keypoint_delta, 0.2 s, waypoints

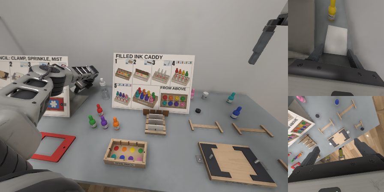R 341 78 249, 0 100 0, 88 0 -48, 110. L -447 382 628, -67 69 25, 35 0 94, 73. Base. Head 29 35. Camera 398, 0 58 82, 100 0 0

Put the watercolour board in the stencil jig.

R500500500 L509495499510511492512511501 B500500500
